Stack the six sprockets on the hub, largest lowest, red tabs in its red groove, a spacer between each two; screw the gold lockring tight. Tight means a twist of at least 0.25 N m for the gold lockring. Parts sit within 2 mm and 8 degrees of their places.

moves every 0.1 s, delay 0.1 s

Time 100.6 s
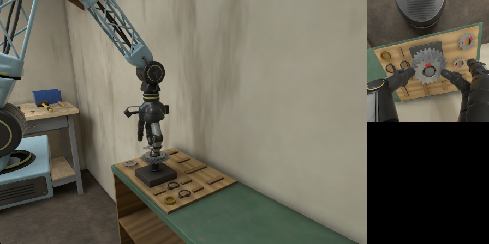C516 R470585479499600502464498593062t500457669i530600674m500542672r470600674e406430437

R502505502500496501500
R504506503500495501500
R503505503500495500500
R502505502499497500500
R500505501498499500500
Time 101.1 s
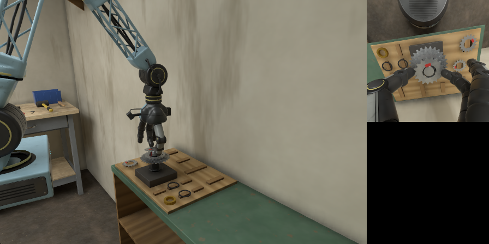C516 R471588481498600502457497590062t500457669i530600674m500542672r470600674e409431438

R500504500
R500502499500501499500
R500501499500505498500
R500501499500508498500
R500501499501506499500
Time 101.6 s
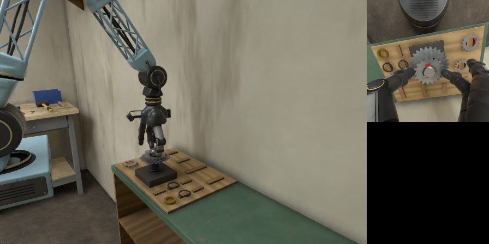C516 R471590481499600500461499592062t500457669i530600674m500542672r470600674e410432440

R500501498502502500500
R500501498503500501500
R500501499505500502500
R501501498507500503500
R501501498509500503500
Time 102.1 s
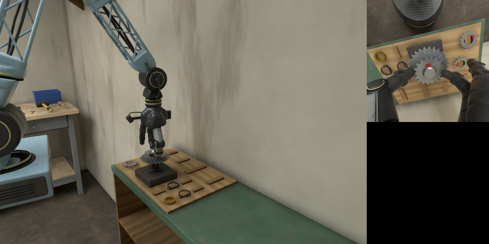C516 R471590480497600506465493593062t500457669i530600674m500542672r470600674e411431438

R500502499509500503500
R500502499508500503500
R500502500505500502500
Rt500502500m500494499
R500499500t500501500m500498500
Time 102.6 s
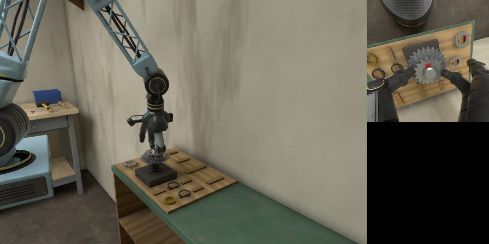C516 R471591480493598518465480592062t500457669i530600674m500542672r470600674e414432432

R500497500t500500501m500500501
R500496500t500499501m500501501
R500496500t500499502m500501502
Rt500499503m500502503
Rt500498504i500502499m500502503r500502499
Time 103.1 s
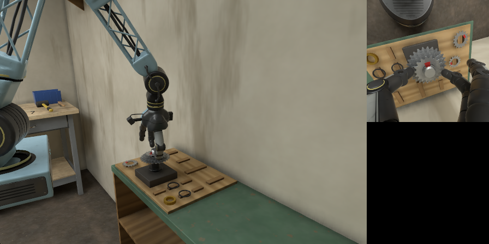C516 R471590480493598518465480592065t500455671i530600674m500544674r470600674e413432432

Rt500498503i500513493r500513493
Rt500498502i500518489r500516490
R501498499t500501497i500521485m500498497r500521485
R507490491499502500500t500505492m500495492
R516483480498505500500t500508487m500492487
